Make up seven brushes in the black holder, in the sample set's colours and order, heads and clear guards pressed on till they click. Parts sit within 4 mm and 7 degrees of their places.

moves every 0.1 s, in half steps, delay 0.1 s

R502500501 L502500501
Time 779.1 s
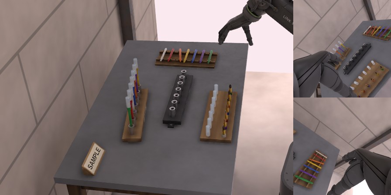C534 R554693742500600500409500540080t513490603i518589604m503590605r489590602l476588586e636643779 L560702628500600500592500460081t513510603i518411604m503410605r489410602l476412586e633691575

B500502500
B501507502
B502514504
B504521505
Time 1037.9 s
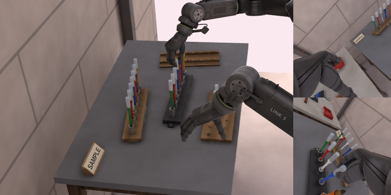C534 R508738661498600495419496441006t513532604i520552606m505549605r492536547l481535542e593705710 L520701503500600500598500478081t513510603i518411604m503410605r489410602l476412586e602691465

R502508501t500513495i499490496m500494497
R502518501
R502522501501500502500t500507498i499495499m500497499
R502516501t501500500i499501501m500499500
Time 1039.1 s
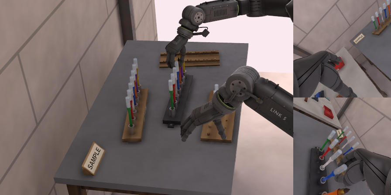C534 R508741661498600495419495441022t513523604i520559606m505557605r492535549l481534544e593706710 L520701503500600500598500478081t513510603i518411604m503410605r489410602l476412586e602691465

R502486499
R502460499r500500502l500500501
R509436495
R523424486r500500502e501464510
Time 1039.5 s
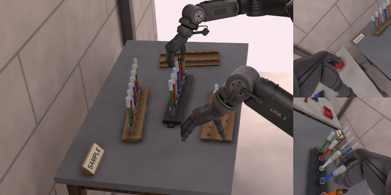C534 R508738661497600495419495441025t513521604i520558605m506558605r492534552l482533547e593705710 L520701503500600500598500478081t513510603i518411604m503410605r489410602l476412586e602691465

R545448474r500500502l500500501
R566498460501500498500l500500501
R582544449503500497500l500500501
R585572446503500497500l501500501
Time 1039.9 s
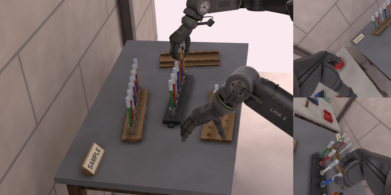C534 R514730657497600496419495441025t513521604i520558605m506558605r492534555l482533548e595701712 L520702502500600500598500478081t513510603i518411604m503410605r489410602l476412586e602691465

R583582447503500497500l501500501
R582588449503500497500
R576590453l500500501
R571592456503498497500
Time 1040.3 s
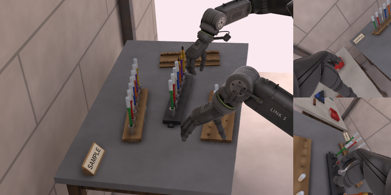C534 R528743648499600498419498441025t513521604i520558605m506558605r492534555l482533549e601706713 L520701503500600500598500478081t513510603i518411604m503410605r489410602l476412586e602691465

R560586461
R546578471
R530558482
R516534491
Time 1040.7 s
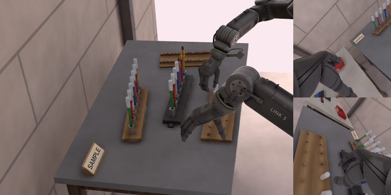C534 R539758641500600500419500441025t513521604i520558605m506558605r492534555l482533550e605712713 L520701503500600500598500478081t513510603i518411604m503410605r489410602l476412586e602691465

hold
hold
hold
hold
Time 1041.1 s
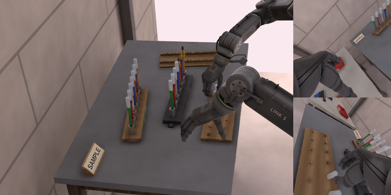C534 R541762640500600500419500441025t513521604i520558605m506558605r492534555l482533550e606714712 L520701503500600500598500478081t513510603i518411604m503410605r489410602l476412586e602691465

R502520499
R502538499
R502548499
R502542499
R502528499
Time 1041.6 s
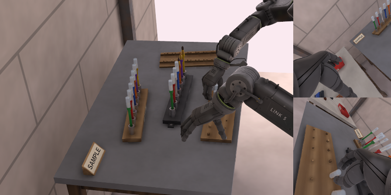C534 R541767640500600500419500441025t513521604i520558605m506558605r492534555l482533550e607716711 L520701502500600500598500478081t513510603i518411604m503410605r489410602l476412586e602691465

hold
R501504502
Rt500503500i500498500m500497500
Rt500505500i500496500m500495500
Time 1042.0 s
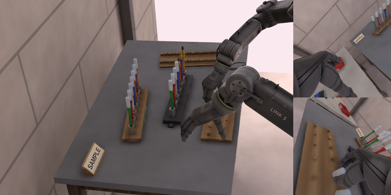C534 R541770640500600500419500441025t513521604i520558605m506558605r492534555l482533550e607718711 L520701502500600500598500478081t513510603i518411604m503410605r489410602l476412586e602691465

Rm500495500
Rt500504500i500496500m500495500
Rt500504500i500496500m500495500
Rt500504500i500496500m500495500
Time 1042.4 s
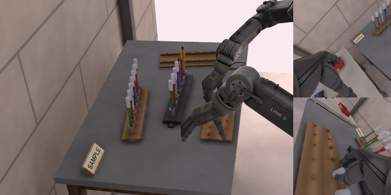C534 R541770640500600500419500441015t513525604i520554605m506553605r492534555l482533550e607717711 L520701503500600500598500478081t513510603i518411604m503410605r489410602l476412586e602691465

Rt500504500i500496500m500494500
Rt499500500i500496500m500499499
Rt500502499i501500500m500498499
Rt500509497i500498499m499496498l500500499
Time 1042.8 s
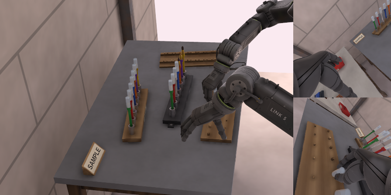C534 R541770640500600500419500441010t513527605i520550605m506549606r492534555l482533550e607717711 L520701502500600500598500478081t513510603i518411604m503410605r489410602l476412586e602691465

Rt502517495i499495498m499492497r500500498l500500498
Rt502519493i498492497m499490495l501500498
R502498499r500500497l501500498
R502478499i498491497l501500498
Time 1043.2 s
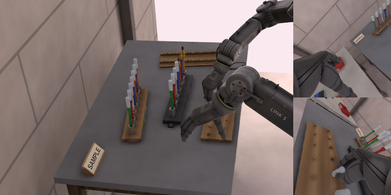C534 R541770640500600500419500441007t513530604i520550605m505548605r492534554l482533548e607717711 L520701503500600500598500478081t513510603i518411604m503410605r489410602l476412586e602691465

R501454502r500500498
R494422508t501516494r500500498l500500498e492462515
R486402516501500502500e488450518
R471390531i498490496r500500498l500500498
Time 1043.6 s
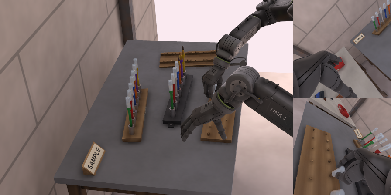C534 R540763640500600500419500441006t513530604i520551605m505548605r492534551l483533546e607714712 L520701503500600500598500478081t513510603i518411604m503410605r489410602l476412586e602691465

R458390544499500502500
R447394556499500502500m500491496r500500498l500501498
R439404566499500504500
R430414573
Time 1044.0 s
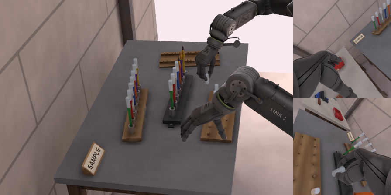C534 R534744647499600500419499441006t513530604i520550605m505548605r492533549l482533544e605705715 L520702502500600500598500478081t513510603i518411604m503410605r489410602l476412586e601691465

R426426578499500504500r499501499l500501499
R422438581
R424452578
R432474570
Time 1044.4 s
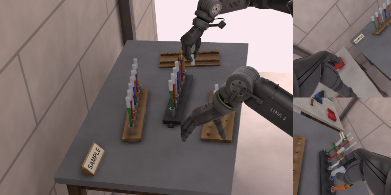C534 R521730660497600499420497441006t513530604i520550605m506548605r492534548l482535543e602700715 L520701503500600500598500478081t513510603i518411604m503410605r489410602l476412586e602691465

R445494556r500501499
R468506535501502502500
R486508518
hold
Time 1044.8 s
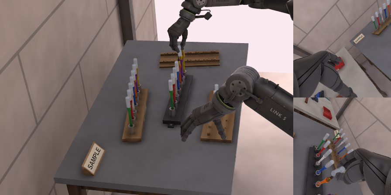C534 R511727670497600498419496441006t513530604i520550605m506548605r491535547l482535543e597700713 L520702503500600500598500478081t513510603i518411604m503410605r489410602l476412586e602691465

hold
R502502499501500502500
hold
R502500499
R502504501502500501500t502519492i498489496m499490495r500501500
R501510504505500503500t502520492i498488496
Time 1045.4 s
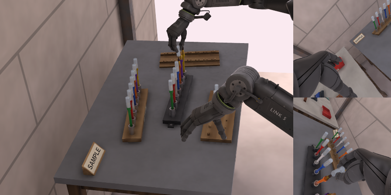C534 R510728671495600499419496441006t513530604i520550605m506548605r491535547l482535543e597700713 L520701503500600500598500478081t513510603i518411604m503410605r489410602l476412586e601691465

R501518504m499489495
R502526501
R502532501
R502536501
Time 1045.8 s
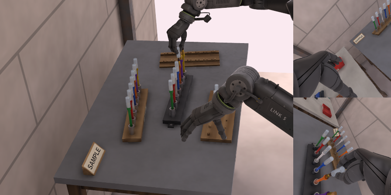C534 R510730672494600501419496441006t513530604i521550605m506547606r492536547l482535543e598701713 L520701503500600500598500478081t513510603i518411604m503410605r489410602l476412586e601691465

R502536501
R502536499
R502532499
R502530499
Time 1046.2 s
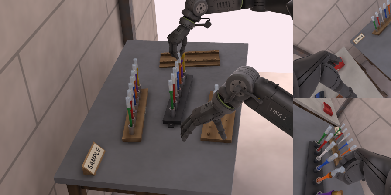C534 R510736672494600501419496441006t513530604i521550605m507547606r492536547l482535543e599703713 L520701503500600500598500478081t513510603i518411604m503410605r489410602l476412586e601691465

R502526499
R502524501e502498501
R501524502e502498501
Rt503521491i497488495m498490495e500500500
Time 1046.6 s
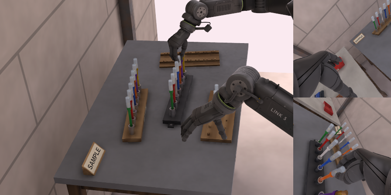C534 R510740671493600501419495441006t513530604i521550605m506547605r492536547l482535543e599704713 L520701502500600500598500478081t513510603i518411604m503410605r489410602l476412586e602691465

R501514502
R502502501
R502492501
R502486499
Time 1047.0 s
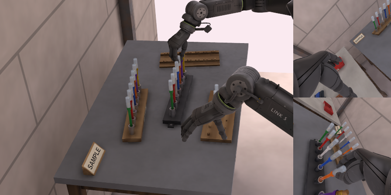C534 R510740672494600501419495441004t513531604i521550605m505546605r492536547l482535543e599703713 L520702502500600500598500478081t513510603i518411604m503410605r489410602l476412586e602691465

R502484499
Ri496487494m500492496
hold
hold
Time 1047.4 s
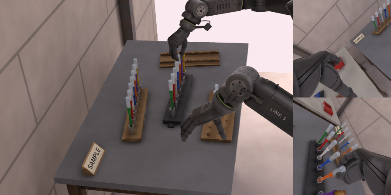C534 R510738672494600501419496441005t513531604i521550605m505546605r492536547l482535543e599702713 L520701503500600500598500478081t513510603i518411604m503410605r489410602l476412586e601691465

hold
hold
Rt502519492i498485494m499495497
R500502500
